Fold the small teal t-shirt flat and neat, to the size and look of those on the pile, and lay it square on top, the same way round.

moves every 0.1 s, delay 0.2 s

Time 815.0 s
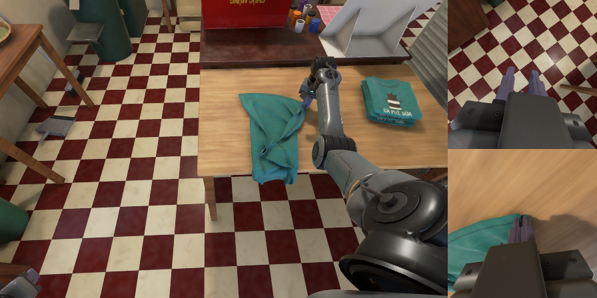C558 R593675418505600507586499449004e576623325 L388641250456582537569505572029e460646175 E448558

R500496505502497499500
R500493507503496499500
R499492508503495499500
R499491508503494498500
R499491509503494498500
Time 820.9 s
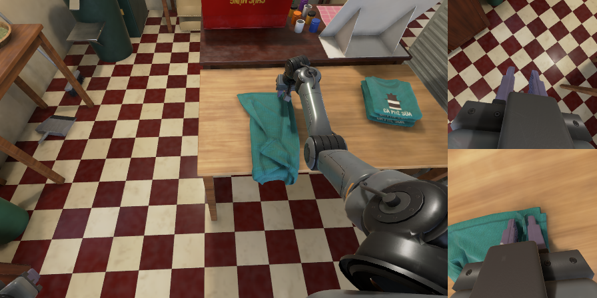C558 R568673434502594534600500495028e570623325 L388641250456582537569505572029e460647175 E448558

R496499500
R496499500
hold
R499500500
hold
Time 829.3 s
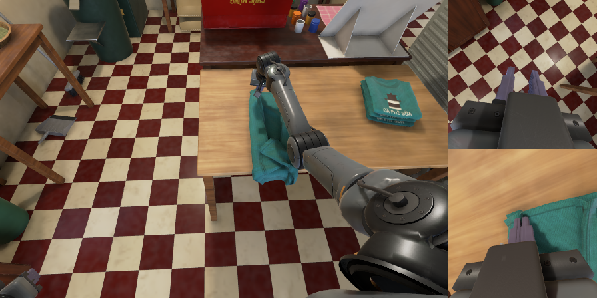C558 R542670436502593538599505485002e559622327 L388641250456582537569505572029e460647175 E448558

R500501499
hold
R500500500
hold
hold
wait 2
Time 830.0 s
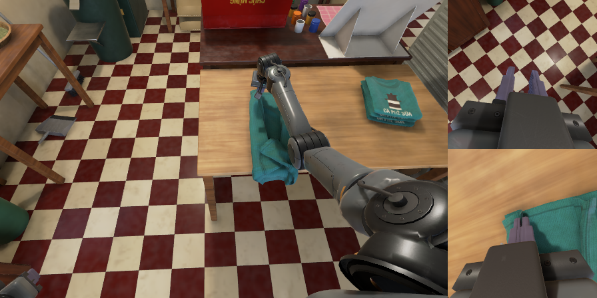C558 R542670436501593538599505485002e559622327 L388641250456582537569505572029e460647175 E448558

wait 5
R504500500
R508501500
R509503499
R509504499
R507504499
R505504499
R503504500
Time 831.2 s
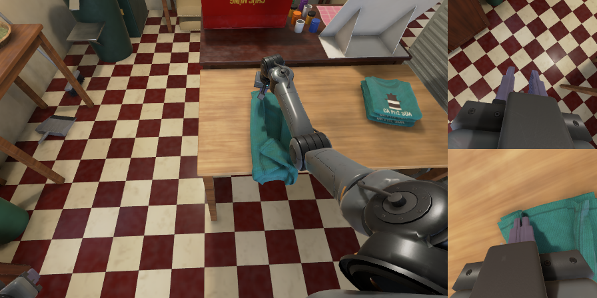C558 R546672436501593538599505485002e561623326 L388641250456582537569505572029e460647175 E448558

R502504500500501500511
R502502500
R503500500500500500520
R504499500
R505499500500500500526
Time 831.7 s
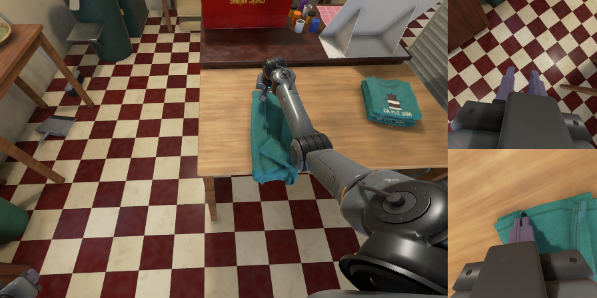C558 R548673436502593538599505484002e562623326 L388641250456582537569505572029e460647175 E448558

R504499500
R504499500
R504499500
R504499501
hold
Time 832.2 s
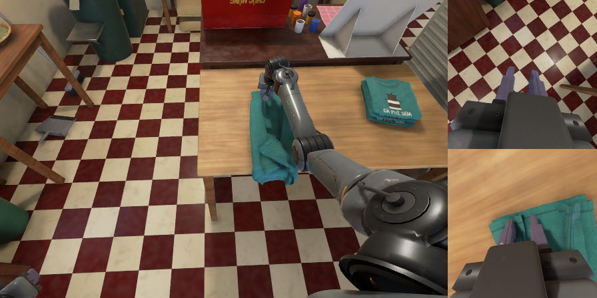C558 R550673436501593538599505484028e563624325 L388641250456582537569505572029e460647175 E448558

hold
hold
R500497499
R501493499
R502489498500499499500
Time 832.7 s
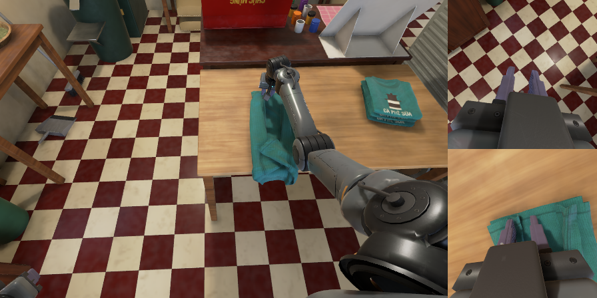C558 R551672436502593538599505484028e563623325 L388641250456582537569505572029e460647175 E448558

R503487497500498499500
R505486497
R507486496500499499496
R509488495
R511491495500499499490
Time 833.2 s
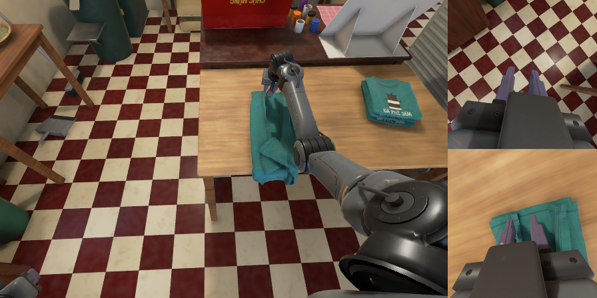C558 R553665434502592538599503486028e564625324 L388641250456582537569505572029e460647175 E448558

R514492494500498499500
R517492494501498499494
R522493494501499498500
R525495493501500498496
R526495493501500499500
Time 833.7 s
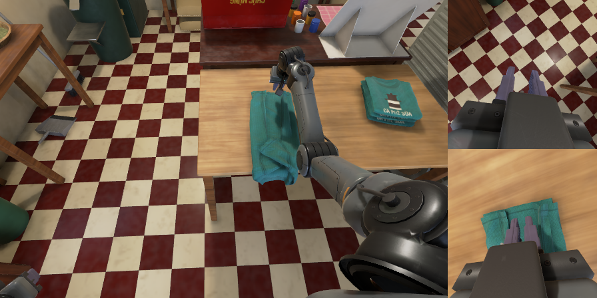C558 R562660431503592539599501489012e567628321 L388641250456582537569505572029e460647175 E448558

R525497493501499499500
R520498494
R514500496
R507500498
hold
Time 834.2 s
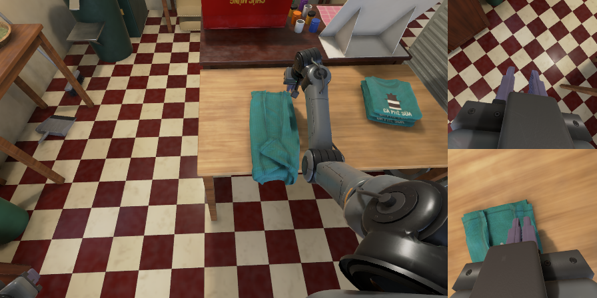C558 R574658427504591541599500490007e570630318 L388641250456582537569505572029e460647175 E448558

hold
hold
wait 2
R504499499
R509497497501501500503
R514496494501502499500
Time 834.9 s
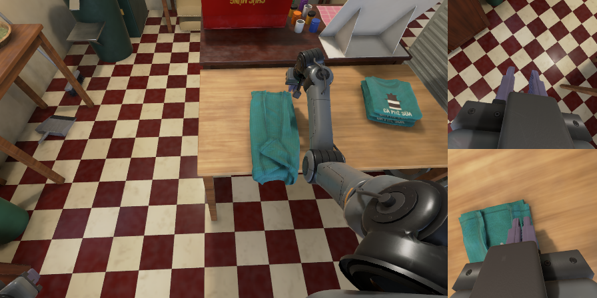C558 R575658427504591541599500490007e570630318 L388641250456582537569505572029e460647175 E448558

R518495492501503499509
R523493490501504499500
R528491489502505499506
R532491488502505499500
R535491487502505499506
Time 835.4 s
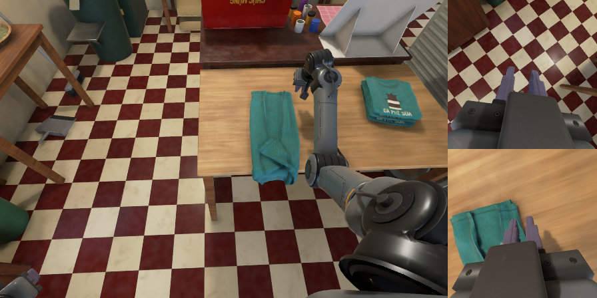C558 R585655423508590542599499484021e574633314 L388641250456582537569505572029e460647175 E448558

R536491488502506499500
R536493489502506499506
R536494490502506499500
R537495491502506498506
R537496492502506498500
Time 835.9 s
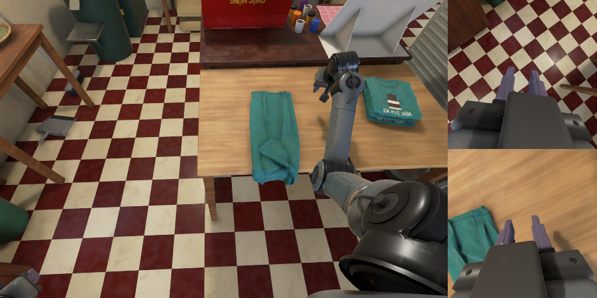C558 R604651416514588545596498474034e579635310 L388641250456582537569505572029e460647175 E448558

R537497492502506499508
R537498493502506499500
R536500493502506500507
R537501493501506500500
R537500494501506500507
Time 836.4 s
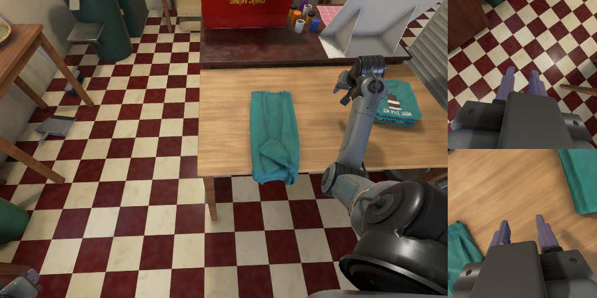C558 R625649412521586546593498463054e586635308 L388641250456582537569505572029e460647175 E448558

R537499495501506500500e518493501
R537500495501506500507
R538501495501506500500
R537502496501506500506
R535501497501506500500
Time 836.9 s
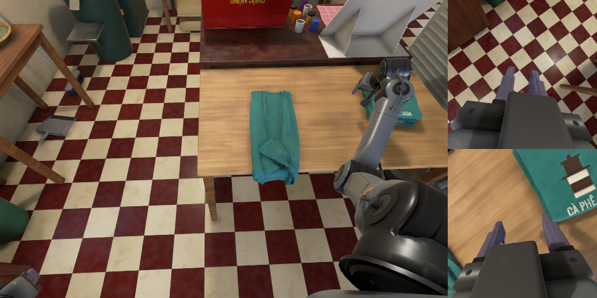C558 R646649409526585545588499452069e594631308 L388641250456582537569505572029e460646175 E448558

R532501497501506500504
R528501498500505500500
R522501499500504500500
R516501499
R511501499501502499500
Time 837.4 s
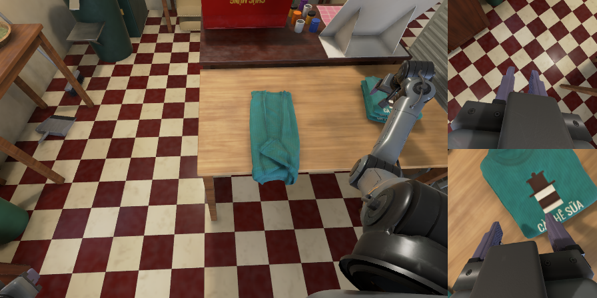C558 R664650407530585543582500443079e602625310 L388640250456582537569505572029e460646175 E448558

hold
R501500500500500500500
hold
hold
L500501500
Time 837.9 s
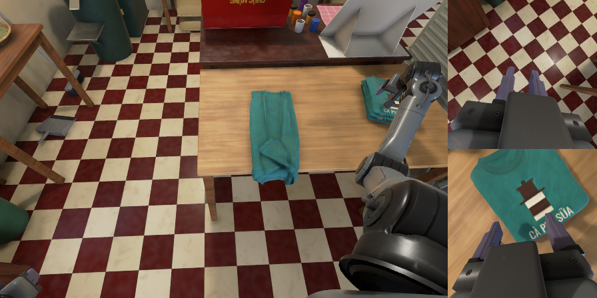C558 R668650407531585543581500442079e604624310 L388640250456582537569505572029e460646175 E448558

L500503500
R500499500e501505501 L500507500e499507500
Re501510503 L500511500e498513500
Re500513504 L500514500e498516500
Re500512504 L500515500e499516500
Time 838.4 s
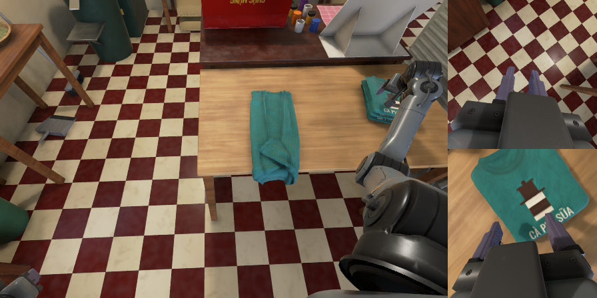C558 R668648407531585543581500442079e604624310 L388641250456582537569505572029e460647175 E448558

Re501512504 L500517500e500517500
R500500500e501511504 L500515500e500516500
Re500509503 L500512500e500513500
R500500500 L500508500e500508500
L500504500e500504500
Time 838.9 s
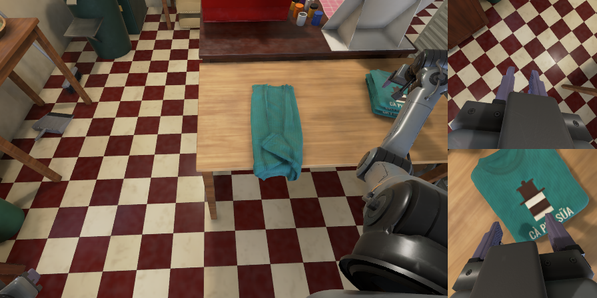C558 R668639407531585543581500442079e604622313 L388641250456582537569505572029e460647175 E448558

R500501500
hold
hold
R504502503
R508503506
R513503510
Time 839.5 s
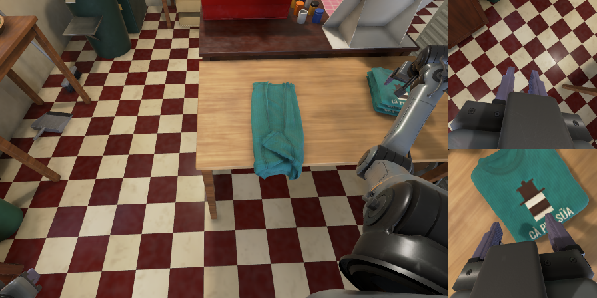C558 R668638407531585543581500442079e605620313 L388640250456582537569505572029e460646175 E448558

R516505513
R517506514
R517507513
R516507512
R513507510
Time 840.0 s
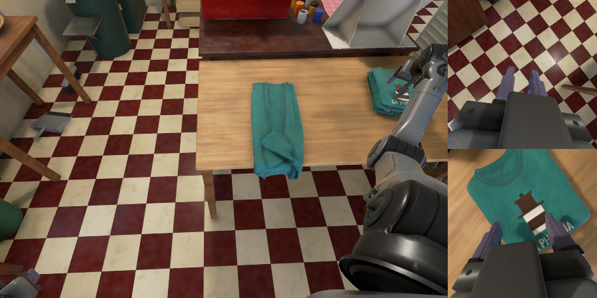C558 R676640414531585543581500442079e610611318 L388641250456582537569505572029e460646175 E448558

R511507508
R509508506
R506508505
R504508504
R504508503
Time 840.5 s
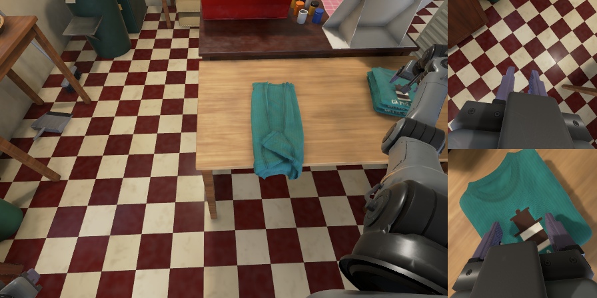C558 R682645419531585543581500442079e613601322 L388641250456582537569505572029e460646175 E448558

R503508501
R501507500
R500508500
hold
hold
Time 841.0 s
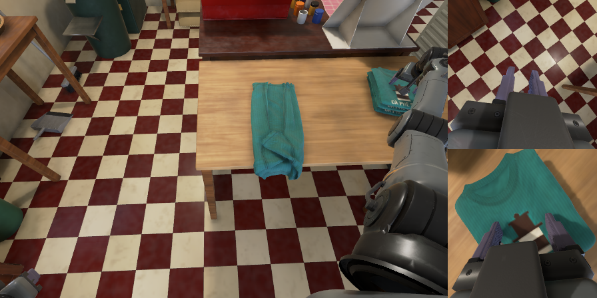C558 R684647420531585543581500442079e614597323 L388641250456582537569505572029e460646175 E448558

R500506500
R500507500
hold
hold
R500505499
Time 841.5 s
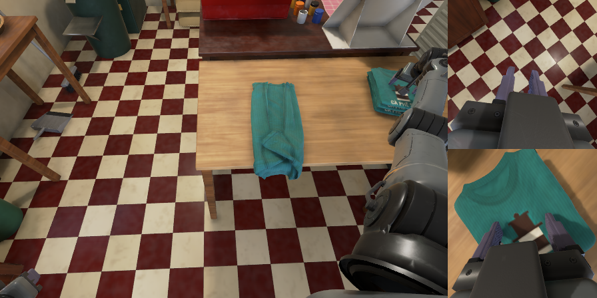C558 R684648420531585543581500442079e614597323 L388641250456582537569505572029e460646175 E448558

R499504499
R498504498
R496504497
R494504495
R492505494499500501500
R491505493
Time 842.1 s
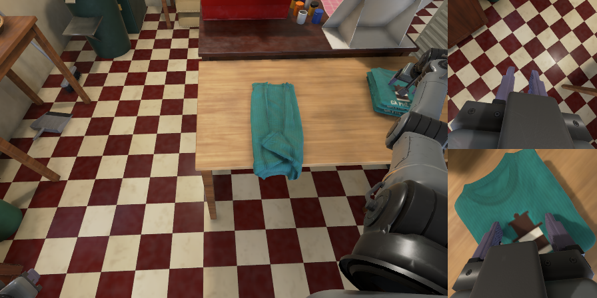C558 R683647419531584544581500442079e613601321 L388641250456582537569505572029e460646175 E448558

R490505492
R491505493
R492505494
R494505495
hold
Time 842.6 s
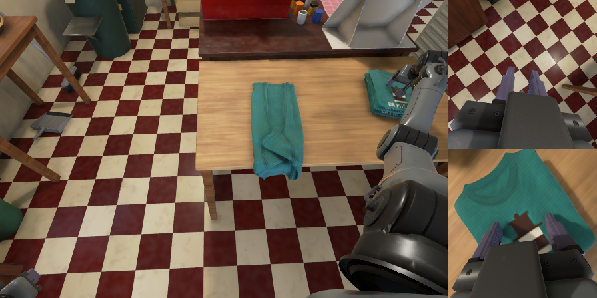C558 R680647417532584544581500442079e611608319 L388641250456582537569505572029e460646175 E448558

hold
R496505496
R494504495
R492504493
R490504492
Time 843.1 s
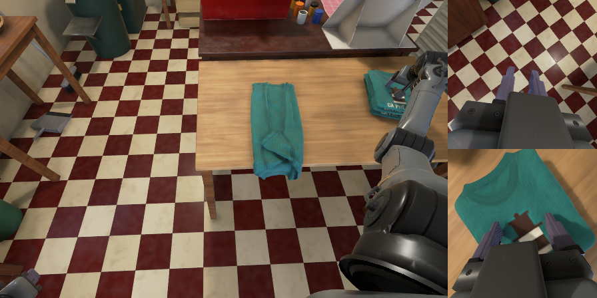C558 R678647416531584544581500442079e610610318 L388641250456582537569505572029e460646175 E448558

R488504491
R486504490
R484504488
R482504486
R480504485
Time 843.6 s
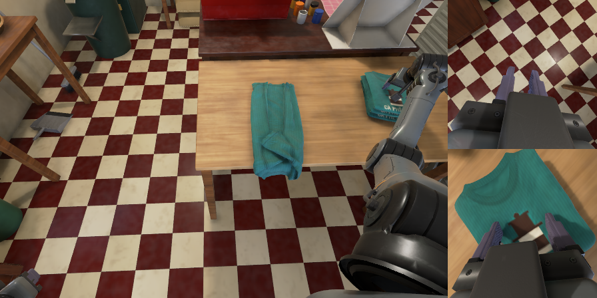C558 R673647412531584544581500442079e607618314 L388641250456582537569505572029e460646175 E448558

R479504484
R478504484
R478504484499501501500
R478504483
R478504483
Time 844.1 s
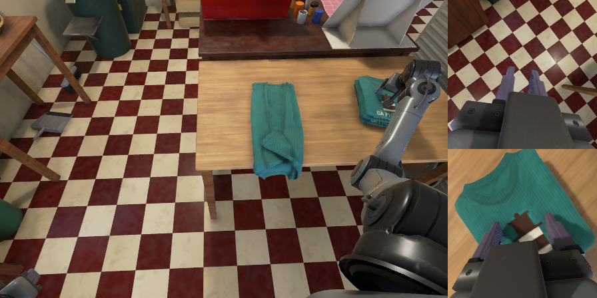C558 R662647404532584543581500441079e600628307 L388641250456582537569505572029e460646175 E448558

R478504484
R478504484
R477504483
R477504483
R477504483499501501500
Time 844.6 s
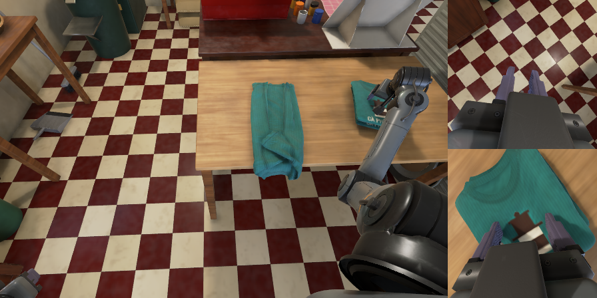C558 R651647396532584543581500441079e592637300 L388641250456582537569505572029e460646175 E448558

R477504483
R478504482
R477504482
R476504482
R477504482
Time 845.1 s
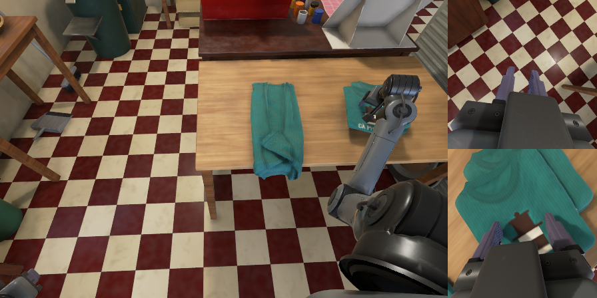C558 R640647388532584543580500440079e586643292 L388641250456582537569505572029e460646175 E448558

R477504482
R476504482
R476503483
R478500484500501500500
R479499485e491505484
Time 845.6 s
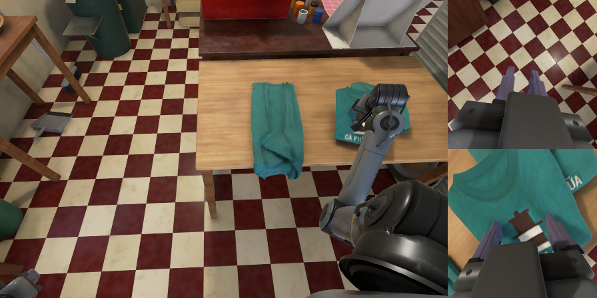C558 R628648378532585542580500440079e580647283 L388641250456582537569505572029e460646175 E448558

R480499484e490505485
R478500484
R478501484
R480500485
R482500486
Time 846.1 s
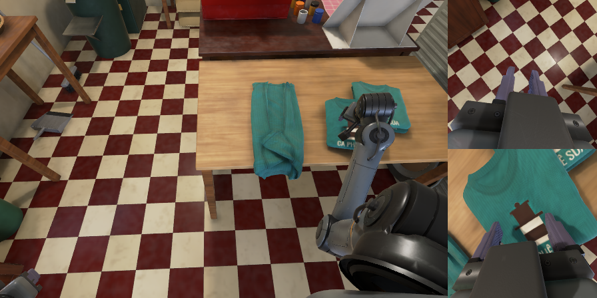C558 R616648370532585542580500439079e577650273 L388641250456582537569505572029e460646175 E448558

R485500488
R487500490
R488501492
R490501493500501500500
R493500494
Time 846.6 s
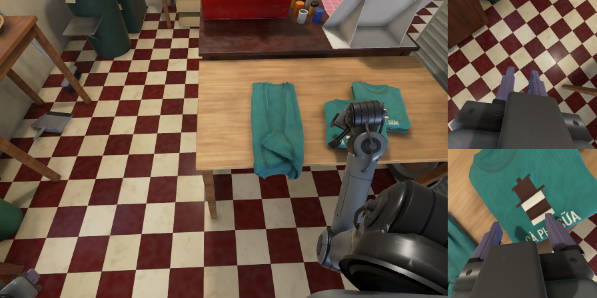C558 R608648363532585542580500439079e576650265 L388641250456582537569505572029e460646175 E448558

R495500496
R497500498
hold
hold
hold
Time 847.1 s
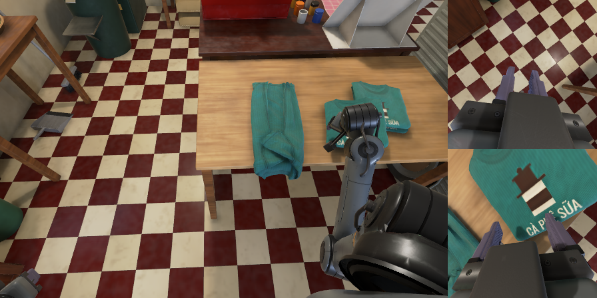C558 R605648361533585542579500439079e577650263 L388641250456582537569505572029e460646175 E448558

R501498499500498500500
R502495497500495499495
R503492495500493497500
R503489493501491496491
R505488492501489496500 L500500500
R504488492501489497496
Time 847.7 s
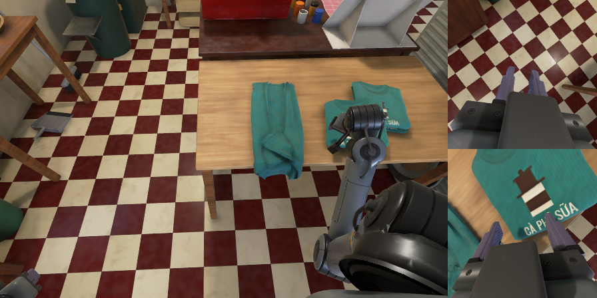C558 R606645359531584545584498446072e570651263 L388641250456582537569505572029e460646175 E448558

R504488492501490497500
R504488492501490496496e467497513
R505488492501490496500e468495516
R504489493501490496500e471494517
R503491494501492496500e479495515
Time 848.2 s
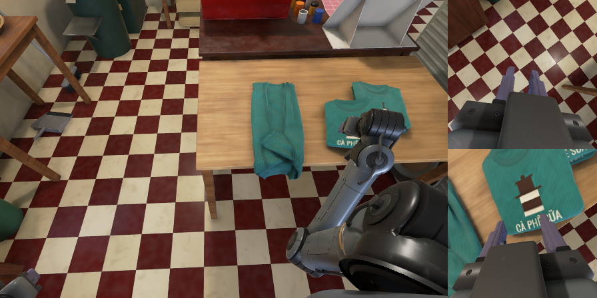C558 R608639355526581553593493464062e551650270 L388641250456582537569505572029e460646175 E448558

R502494496500494497500e487496511
R502497497e495498505
Re500500501
hold
hold
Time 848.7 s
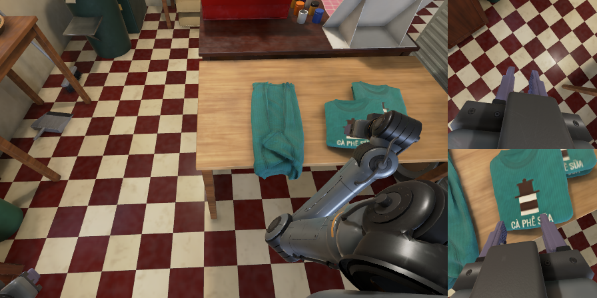C558 R610635352524579557596489475062e544648275 L388641250456582537569505572029e460647175 E448558

hold
R499500501
R498500502 B500500499
R497500502500499500500 B500500497
R496500502 B500500496
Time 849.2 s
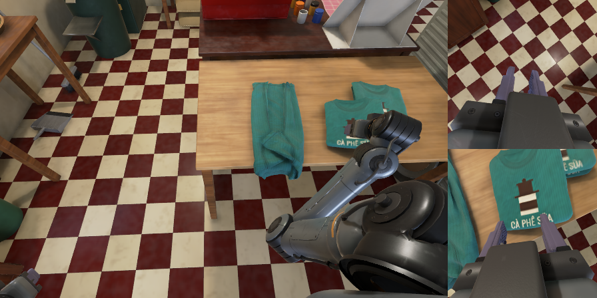C558 R609635353524579556596489475062e544649275 L388640250456582537569505572029e460646175 E448558

R495500503 B500500495
R494500503500499500500 B500500494
R493500503500498500500 B500500493
R492500504 B500500492
R491500505500498500500 B500500491
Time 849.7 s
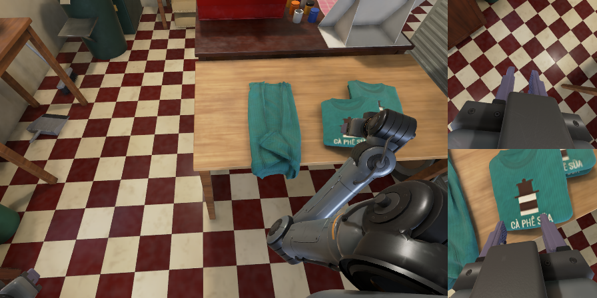C558 R606635354523579557597489477062e544649274 L388641250456582537569505572029e460646175 E448558

R490500505500498501500 B500500490
R488500505500498501500 B500500490
R487500506500497500500 B500500489
R487500506500497500500 B500500487
R486500506500497500500 B499500486
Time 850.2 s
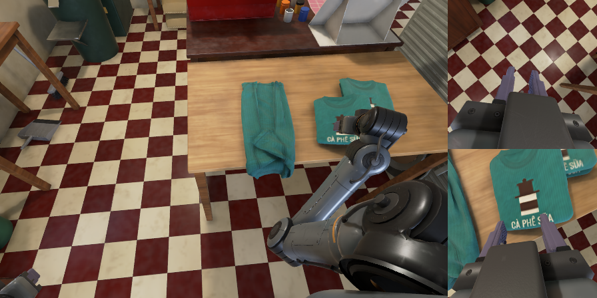C558 R600635357520579558598489481062e545649272 L388641250456582537569505572029e460646175 E448558

R485500507500497500500 B499500485
R484500507500497500500 B500500485
R483500507501497500500 B500500484
R481500508501497500500 B500500483
R481500507500496500500 B500500482
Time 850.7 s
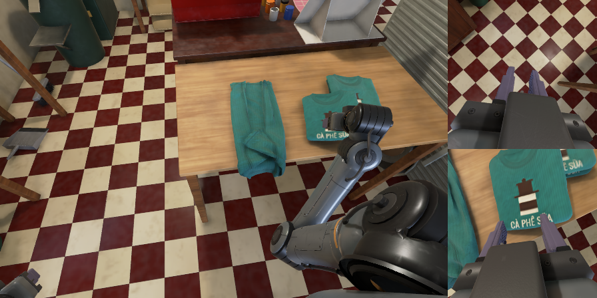C558 R592635361517579559598489486062e547650270 L388641250456582537569505572029e460646175 E448558

R481499507500496500500 B500500482
R479499507500496500500 B500501481
R478500507500496500500 B500501480
R477501507500496501500 B500500480
R477500507500496501500 B500500479
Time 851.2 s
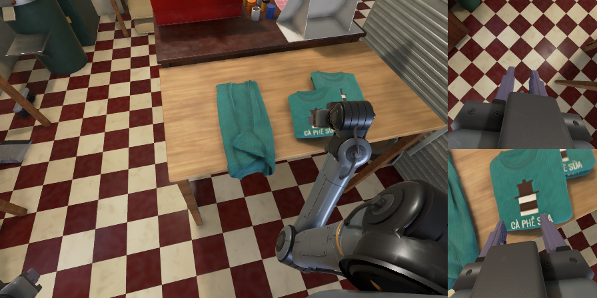C558 R580635365513579560599489493062e550650268 L388641250456582537569505572029e460646175 E448558

R477499507500495500500 B499500478
R476500506500495500500 B499500478
R475500506500495500500 B500500478
R474500506500495500500 B500500477
R473500506500495500500 B500500477
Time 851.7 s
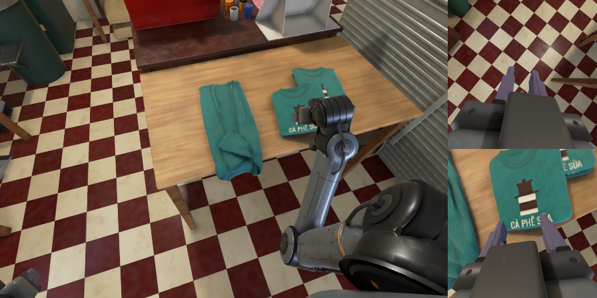C558 R567635368507579561599489502062e553651269 L388641250456582536569505572029e460646175 E448558

R474500505500495500500e501499504 B500500477
R473500504500495500500e499499504 B500500476
R472500503500495501500 B500500476
R472500503500495501500 B500500476
R472500503500495500500 B499500476
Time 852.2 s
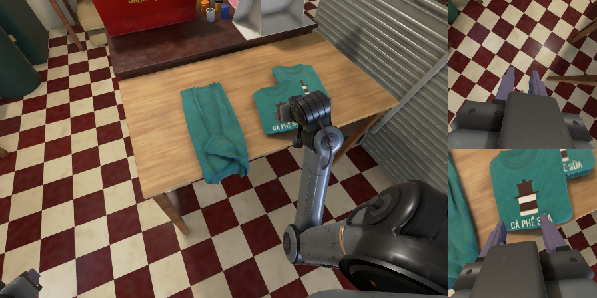C558 R552635371502579561599489511062e554651271 L388641250456582537569505572029e460646175 E448558

R473500503500495500500 B499500476
R473500502500495500500 B500500475
R472500501500495500500 B500500475
R471500501500495500500 B500501476
R472500500500495500500 B500501476
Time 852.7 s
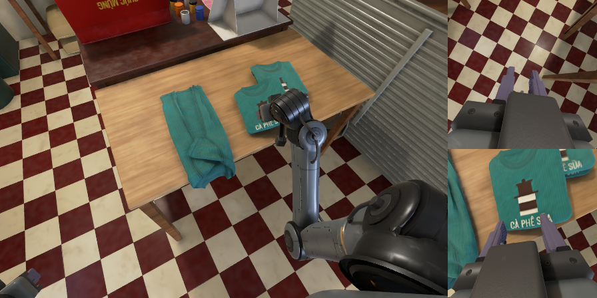C558 R536635372496579561597489521062e556650275 L388641250456582537569505572029e460646175 E448558

R473500499500495500500 B500500476
R473500499500495501500 B499500476
R473500500500495501500 B499500476
R473500498500496500500 B500500477
R474500497500496500500 B500500477
